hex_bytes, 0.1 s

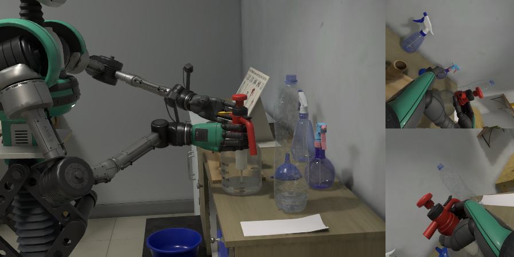R 119 297 1338, 85 14 50, 52 -9 -85, 50, tips 18 15 124, 21 80 126, 3 80 126, -12 83 122, -27 89 109. L 68 256 1455, 17 4 -98, -95 -26 -18, 96, tips 15 36 106, 24 -131 106, 1 -134 105, -13 -131 104, -30 -124 84. Base. Camera 1331, -1 21 98, 100 5 0

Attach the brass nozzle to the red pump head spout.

8168057FA800800800A1080D79980D80083380080081A80180180D8028008008008228337DB7C87F480100080080080080080080080C80D80D800800800800800800800800800
